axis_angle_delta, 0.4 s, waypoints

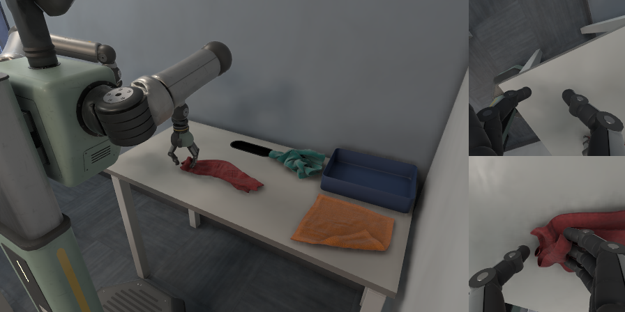R 486 -12 30, 0 0 -100, 50 -87 0, 46, tips 0 -33 145, 23 31 146, 0 31 147, -23 31 147. L 457 304 134, 0 0 -100, 86 -51 0, 42, tips 0 31 145, 23 -103 129, 0 -29 147, -23 -103 129. Base. Camera -343 -773 726, 73 45 -52, 52 -85 -1

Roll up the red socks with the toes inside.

right position: -0.2 0.5 0.0; gripper: 4.7; thumb: 0.0 0.0 0.0; index: 0.0 0.0 0.0; middle: 0.0 0.0 -0.1; ring: 0.0 0.0 0.0
left position: 0.0 0.0 0.0; gripper: 4.2; thumb: 0.0 0.0 0.0; index: 0.0 0.0 0.0; middle: 0.0 0.0 0.0; ring: 0.0 0.0 0.0
base: 0.0 0.0 0.0
